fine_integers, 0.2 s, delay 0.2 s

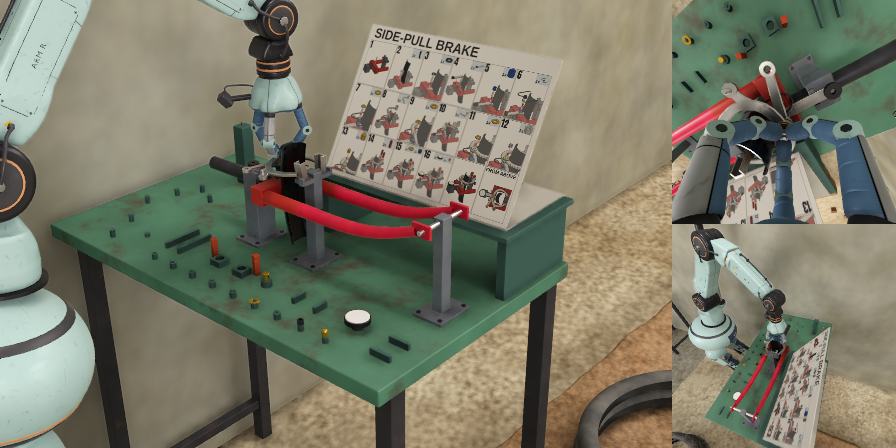R 440 -205 187, 0 0 -100, 96 29 0, 5, tips 0 -10 132, 9 5 132, -9 5 131. Base. Camera -912 -1121 826, 78 46 -43, 50 -87 -3
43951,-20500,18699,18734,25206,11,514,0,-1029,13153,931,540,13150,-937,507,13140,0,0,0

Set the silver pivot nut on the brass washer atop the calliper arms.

44013,-20424,18718,19013,24992,15,485,0,-1132,13150,1034,536,13155,-1039,510,13144,3,1,0
